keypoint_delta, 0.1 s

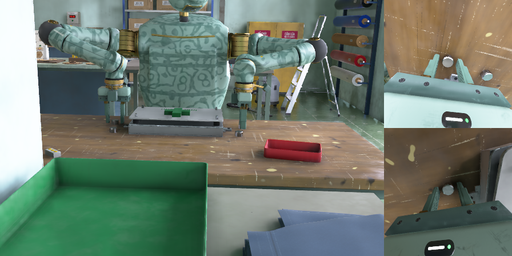R -278 359 1579, 0 100 1, 100 0 -4, 43. L 193 360 1554, 1 100 0, -4 0 -100, 42. Base. Camera 377, 1 24 97, 100 -2 0

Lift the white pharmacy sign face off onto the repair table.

R500485499495501501504501501 L500487501500500499499500499 B500500500
